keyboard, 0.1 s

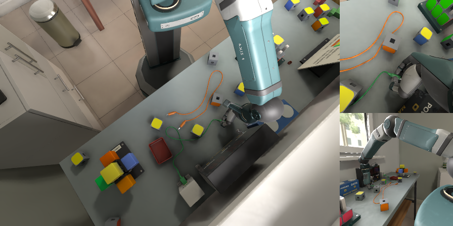R 206 629 128, -41 83 -39, 43 55 72, 2, tips 18 34 107, 18 57 108, 7 44 67. Camera 639, -2 97 26, 100 2 0

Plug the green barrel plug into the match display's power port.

> z7 thumb 0 -2 0 index -1 2 -1
